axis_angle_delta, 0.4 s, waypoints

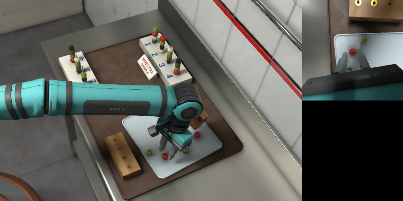R 617 -412 47, -21 0 -98, 0 100 0, 30. Camera 109 -810 1132, 44 42 -79, 74 -67 5

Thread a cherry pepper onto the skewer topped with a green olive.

position: -0.1 0.1 -2.2
